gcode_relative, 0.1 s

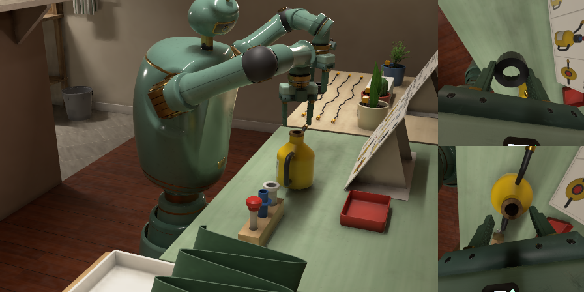R 411 4 208, 0 0 -100, 87 50 0, 66. L 410 276 254, 0 2 -100, 84 -55 -1, 54. Base. Camera 800 -1543 743, -36 86 -36, 92 39 -1

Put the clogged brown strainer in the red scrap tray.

T1 G91 G1 X0.5 Y0.2 Z0.0
T2 G91 G1 X0.0 Y0.0 Z0.0 A0.0 B0.0 C0.0 S43.2
